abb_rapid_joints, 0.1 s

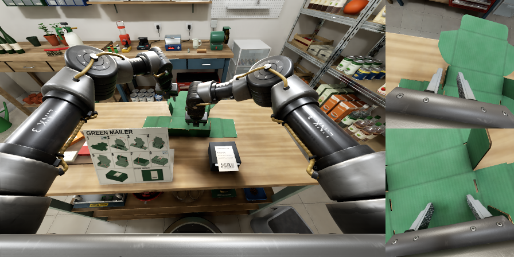R joints 97 -4 -122 74 -57 -10 -6, 645 -21 878, 43 -2 -90, -6 -100 0, 79. L joints 101 2 -123 49 -55 11 -40, 764 131 963, 41 -2 -91, -6 -100 0, 35. Torso joints 725. Base. Head 0 49. Camera 124 0 1419, 66 0 -75, 0 -100 0
T_ROB_R: MoveAbsJ [97.4,-4.4,-122.3,74.3,-57.3,-9.7,-5.8], vmax, fine, tool0;
T_ROB_R: g_MoveTo 79.2;
T_ROB_L: MoveAbsJ [100.6,2.5,-122.6,48.6,-54.8,11.0,-39.6], vmax, fine, tool0;
T_ROB_L: g_MoveTo 35.0;
Set_torso [724.9];
Set_base [0.0,0.0,0.0];
Set_head [0.0,48.6];

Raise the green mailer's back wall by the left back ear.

T_ROB_R: MoveAbsJ [96.1,-4.6,-123.0,72.6,-56.3,-9.3,-6.9], vmax, fine, tool0;
T_ROB_R: g_MoveTo 79.3;
T_ROB_L: MoveAbsJ [100.1,1.7,-123.2,46.4,-54.6,12.2,-40.4], vmax, fine, tool0;
Set_torso [724.1];
Set_base [-0.1,0.0,0.0];
Set_head [0.0,48.5];
